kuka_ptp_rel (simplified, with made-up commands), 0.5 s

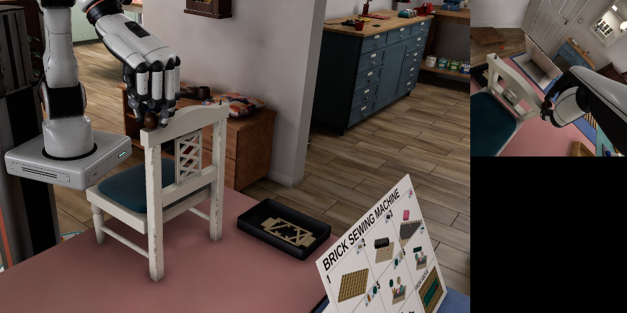R joints 45 12 73 3 77 -66, 562 -366 1146, 0 -1 -100, 99 -11 0, 12, tips 19 43 177, 24 89 179, 9 63 106, -14 58 94, -30 57 84. Torso joints 410. Base. Camera 955 -1099 1460, -26 86 -44, 95 31 5

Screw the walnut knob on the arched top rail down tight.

GRIP(17.8)
SET_thumb({thumb_x -12.1, thumb_y -9.7, thumb_z 1.9})
SET_index({index_x 8.3, index_y 8.7, index_z 1.3})
